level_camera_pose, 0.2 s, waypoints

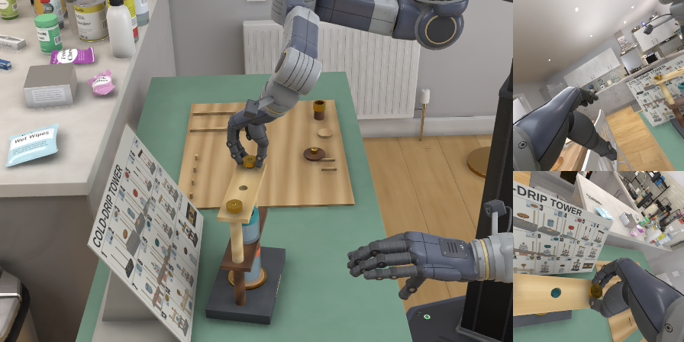R -38 740 1192, 3 100 -2, -79 4 62, 24, tips 14 27 124, 24 65 125, 6 65 125, -10 43 56, -22 42 51. L 166 724 817, -71 69 12, 70 71 9, 96, tips 15 12 123, 21 -106 124, 4 -106 125, -13 -107 122, -28 -104 102. Base. Camera 1013, -2 54 84, 100 3 0
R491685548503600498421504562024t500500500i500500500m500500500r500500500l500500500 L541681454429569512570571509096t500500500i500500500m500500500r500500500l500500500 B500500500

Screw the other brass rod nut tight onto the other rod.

R491685548504600498411504545028t500497500i500503500m500503500l500500501
